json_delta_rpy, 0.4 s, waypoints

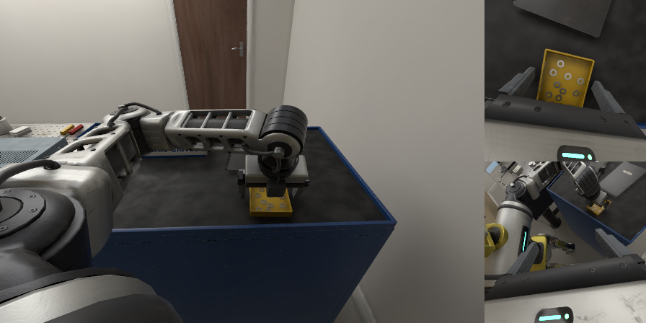R 303 -46 1271, -22 72 -66, 98 17 -14, 110. L 404 253 982, 28 25 -93, 67 -74 0, 110. Camera 105 60 1313, 60 56 -57, 68 -73 0

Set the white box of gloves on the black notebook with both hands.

{"right": {"position": {"x": 0.0, "y": -0.1, "z": 0.0}}, "left": {"position": {"x": 0.0, "y": -0.1, "z": 25.3}, "rotation": {"roll": 0.1, "pitch": 0.0, "yaw": 0.0}}}
